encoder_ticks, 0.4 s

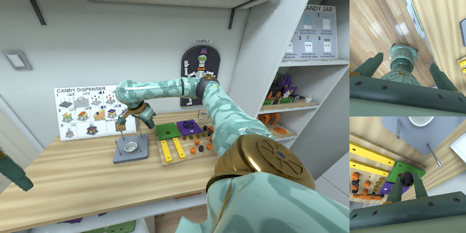R joints 116 62 -104 104 126 -131 -3, 489 -421 140, -1 -40 -91, 100 0 -1, 26. L joints 141 15 -100 98 161 -105 111, 412 18 285, 0 0 -100, 0 -100 0, 110. Torso joints 262. Base. Head -60 32. Camera 144 -77 478, 43 -73 -53, -86 -51 0
3368,2755,866,3233,3486,559,2013,26,3648,2220,905,3161,3879,857,3310,110,262,0,0,2048,1371,2410

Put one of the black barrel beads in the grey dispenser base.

3332,2672,940,3136,3436,582,1846,17,3650,2220,905,3161,3881,856,3311,110,261,0,0,2048,1371,2410
